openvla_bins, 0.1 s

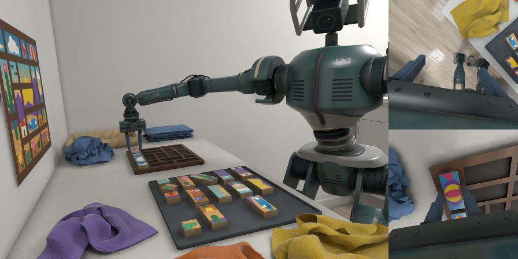R -266 77 1276, 6 98 19, 94 -12 31, 39. L 415 -73 495, 6 98 18, -74 -8 67, 110. Base. Camera 338, -6 -98 -18

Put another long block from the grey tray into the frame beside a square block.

131 124 122 128 126 128 109 128 128 128 128 128 128 255 128 128 128
